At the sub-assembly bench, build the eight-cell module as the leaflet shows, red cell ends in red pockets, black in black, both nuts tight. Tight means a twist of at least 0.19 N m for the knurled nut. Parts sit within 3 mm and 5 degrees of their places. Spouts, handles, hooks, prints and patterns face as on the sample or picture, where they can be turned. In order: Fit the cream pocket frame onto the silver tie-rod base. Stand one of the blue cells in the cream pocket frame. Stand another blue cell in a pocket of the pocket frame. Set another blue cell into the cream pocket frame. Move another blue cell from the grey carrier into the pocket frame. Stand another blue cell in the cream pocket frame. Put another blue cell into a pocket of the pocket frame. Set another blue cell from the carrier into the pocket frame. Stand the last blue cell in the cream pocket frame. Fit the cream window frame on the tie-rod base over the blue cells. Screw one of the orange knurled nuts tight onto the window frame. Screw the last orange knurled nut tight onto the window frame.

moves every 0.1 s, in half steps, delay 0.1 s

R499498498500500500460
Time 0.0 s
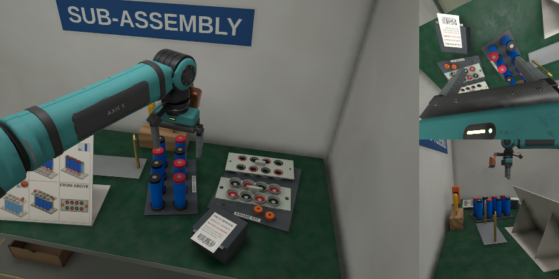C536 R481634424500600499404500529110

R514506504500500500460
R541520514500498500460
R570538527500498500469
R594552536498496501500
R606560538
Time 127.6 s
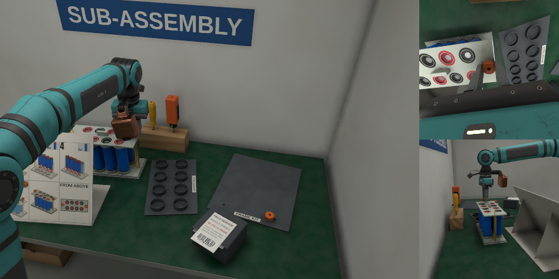C536 R438660478500600500600500499027

hold
R499498498
R499498498502476499500
R499498498502434499500
R499498498502392499500
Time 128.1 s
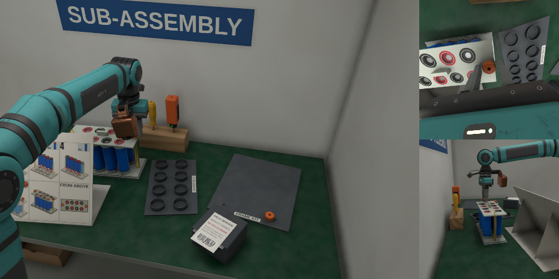C536 R438659479500600500600500501036

R499498498500366500500
R499498498500356500500
R499498498500354500500
R501498497502354499500
R501498497502354499500
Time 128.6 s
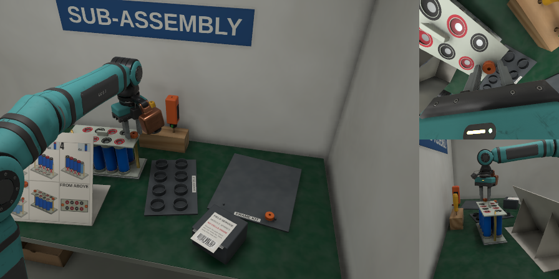C536 R438659479500600500565501576036

R501498497502354499500
R499498498502354499500
R499498498502354499500
R499498496502354499500
R499496496502354499500
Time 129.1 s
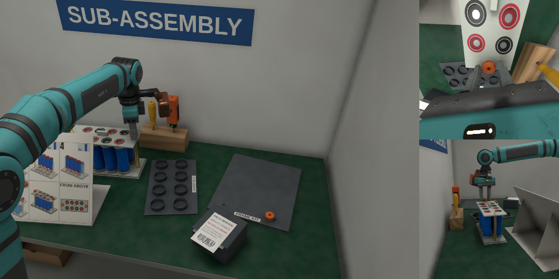C536 R438659479500600500470500595036

R499496498502354499500
R499496498502354499500
R499498498502354499500
R499498498502354499500
R499498498502354499500
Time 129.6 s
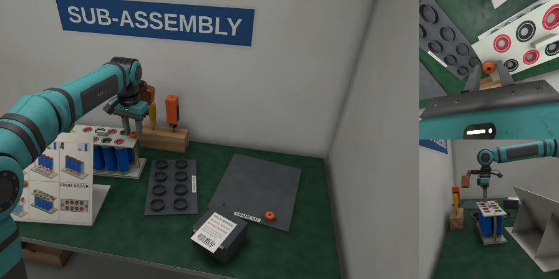C536 R438659478500600500403500524036

R501498497500354500500
R501498497500354500500
R501498497500356500500
R499498498500356500500
R499498498500354500500
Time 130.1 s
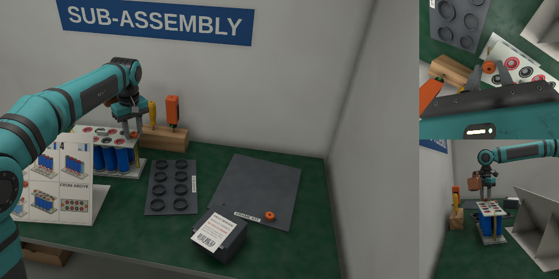C536 R438659478500600500428500430036

R499498498500354500500
R499498498500354500500
R499496498500354500500
R499496498500378500500
R500496500500422500500
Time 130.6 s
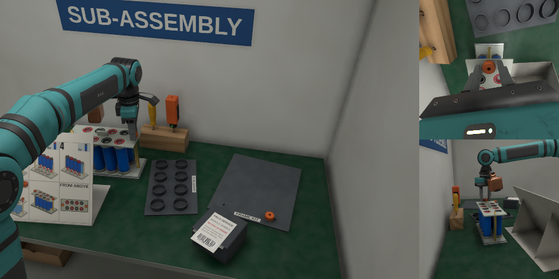C536 R438659478500600500521500402036

R500498500500464500500
hold
R499498498500498500464
hold
hold
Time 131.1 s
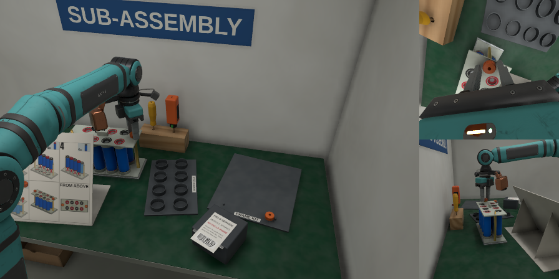C536 R438659479500600500553500415035

hold
R499498498500524500500
R499498498500568500500
R499498498500610500500
R499498498500634500500
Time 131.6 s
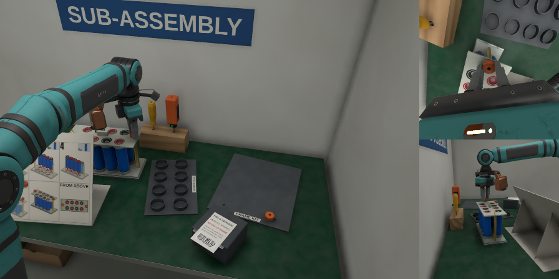C536 R438659478500600500543500410026

R499498498500642500500
R499498498500644500500
R499498498498646501500
R499498498499646503500
R499498498499646503500
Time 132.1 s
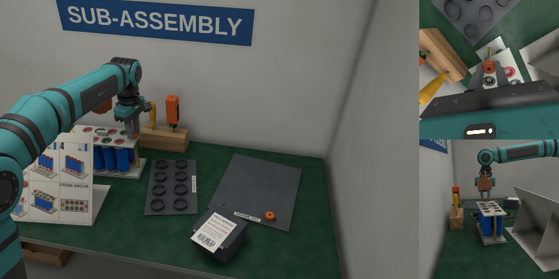C536 R438659478500600500451500413026

R499498498499646503500
R499498498499646503500
R499498498499646503500
R499498498501646502500
R499498498501646502500
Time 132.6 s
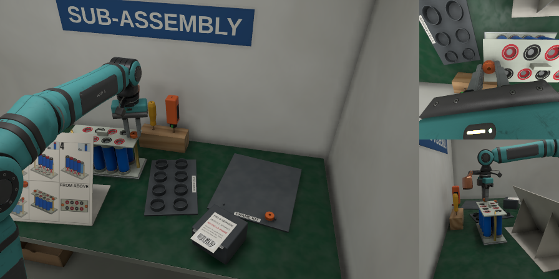C536 R438659478501600500400501496026

R499498498501646502500
R499498498501646502500
R499498498501646502500
R499498498501646504500
R499498498501646502500
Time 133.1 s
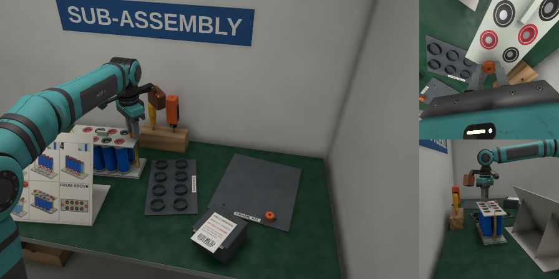C536 R438659478501600500444501583026

R499498498501646502500
R499498498501646502500
R499498498503646501500
R499498498503646501500
R499498498503646501500
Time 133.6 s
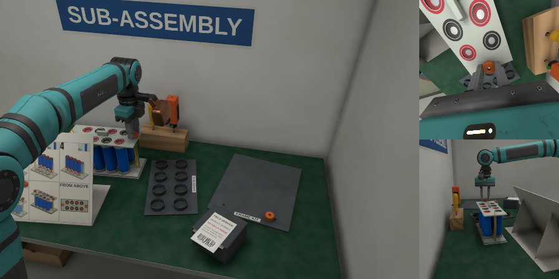C536 R438659478501600499541501591026

R499498498503646501500
R499498498503646501500
R499498498503622501500
R499498498502578499500
R499498498502536499500
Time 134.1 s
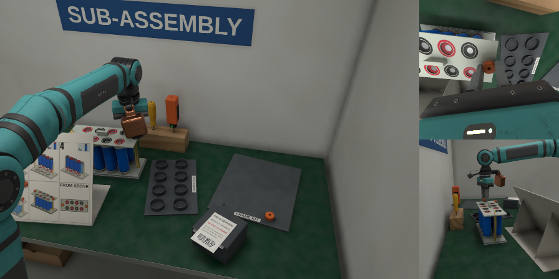C536 R438659478500600499599500515026

hold
hold
hold
R499498498502500499510
hold
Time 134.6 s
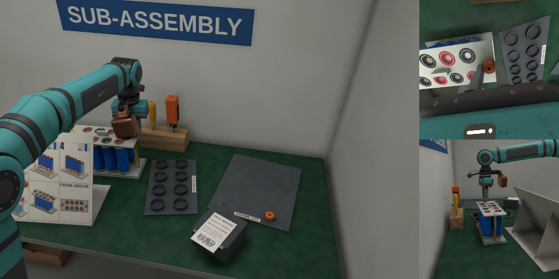C536 R438659478500600499600500499026

hold
hold
R501498497500492500500
R501498497500456500500
R501498497500414500500
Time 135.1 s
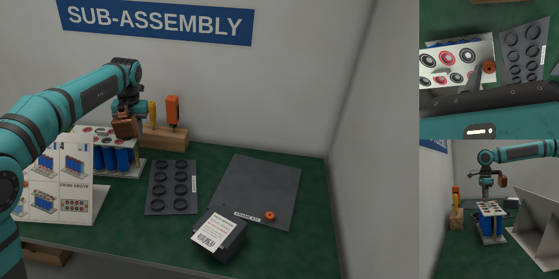C536 R438659478500600500600500501036

R499498498502380499500
R499498498502364499500
R499496498502360499500
R499496498502360499500
R499496498502360499500
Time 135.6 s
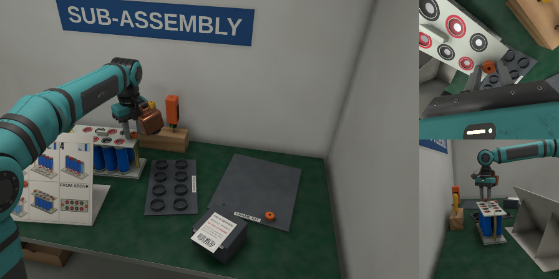C536 R438659478500600500567500574036

R499498498502358499500
R499498498501358497500
R499498498501358497500
R499498498502360499500
R499498498502360499500
